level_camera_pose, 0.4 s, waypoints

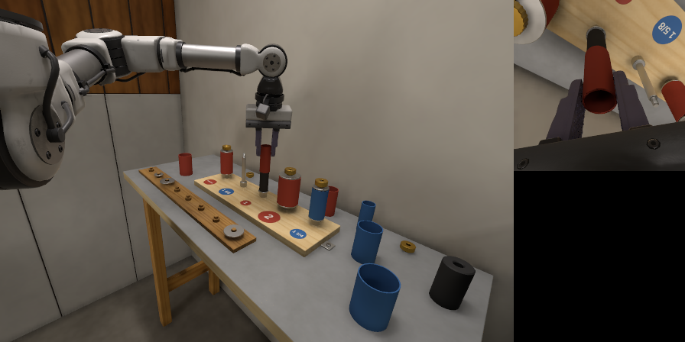R 31 172 617, 0 98 18, -100 0 -3, 28. Base. Camera 327, 2 35 94, 100 -4 0
R508543404500598518400500497028 B500500500

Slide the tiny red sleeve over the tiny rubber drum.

R508555404500598518400500499026
